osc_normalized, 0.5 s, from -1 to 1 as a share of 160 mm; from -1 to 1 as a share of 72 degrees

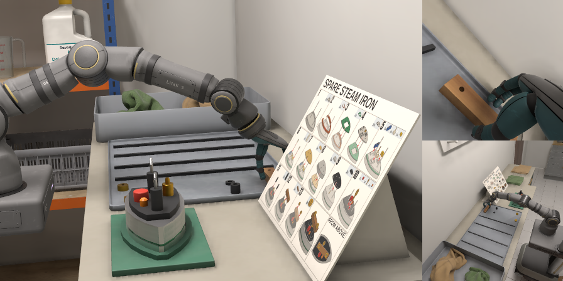R 693 -65 29, -1 0 -100, 100 1 -1, 42, tips 13 12 105, 18 66 105, 3 67 105. Base. Camera 355 -1471 467, 13 96 -24, 99 -15 -4

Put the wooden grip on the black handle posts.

[-0.001, -0.002, -0.011, 0.000, 0.000, 0.000, -0.04, 0.000, 0.000, 0.000, 0.000, 0.000, 0.000, 0.000, 0.000, 0.000, 0.000, 0.000, 0.000]
